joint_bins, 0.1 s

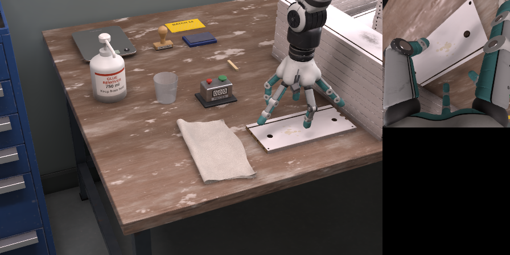R joints 37 43 121 0 17 9, 399 -254 63, 0 0 -100, 69 -72 0, 112, tips 0 -64 147, 112 -36 130, 37 52 147, -38 52 146, -113 -37 129. Torso joints 739. Camera 213 875 797, 31 -75 -58, -92 -38 0

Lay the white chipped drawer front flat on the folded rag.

129 130 128 128 125 127 212 128 125 128 128 128 128 130 130 128 126 130 128 128 128 128 128
